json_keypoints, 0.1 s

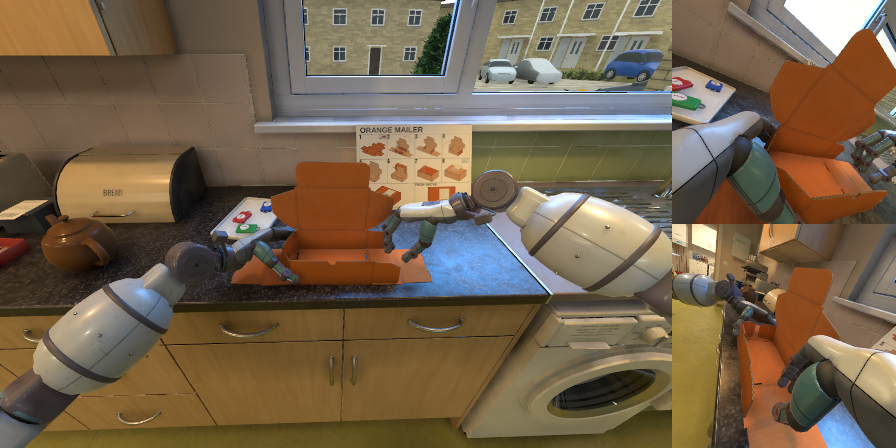R 738 -161 64, -9 31 -95, 56 80 21, 26, tips 22 35 153, 30 81 155, 6 81 155. L 747 99 33, -2 -88 -48, -100 3 -1, 119, tips 21 17 149, 31 -135 147, 8 -135 153. Base. Head 0 34. Camera 228 0 490, 83 0 -56, 0 -100 0
{"right": {"points": [748.3, -198.0, 177.5, 725.1, -179.2, 59.1, 750.7, -142.3, 68.8], "thumb": [21.5, 34.9, 153.1], "index": [30.0, 81.3, 154.9], "middle": [6.0, 81.2, 154.6]}, "left": {"points": [749.1, 204.6, 90.5, 677.5, 101.0, 32.4, 816.4, 97.1, 34.4], "thumb": [20.7, 17.3, 148.8], "index": [31.1, -135.0, 146.8], "middle": [7.8, -135.2, 153.3]}, "base": [0.0, 0.0, 0.000], "head": [-0.001, 0.593]}

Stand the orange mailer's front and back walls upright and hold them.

{"right": {"points": [758.7, -237.4, 169.7, 727.3, -198.5, 58.3, 760.9, -169.2, 68.5], "thumb": [21.6, 35.1, 153.2], "index": [30.1, 81.2, 155.1], "middle": [6.0, 81.2, 154.7]}, "left": {"points": [749.8, 203.3, 85.2, 677.9, 100.3, 27.8, 814.6, 95.8, 27.5], "thumb": [15.0, 2.4, 151.1], "index": [31.2, -126.5, 149.2], "middle": [5.9, -112.4, 155.5]}, "base": [0.0, -0.1, 0.000], "head": [-0.003, 0.593]}
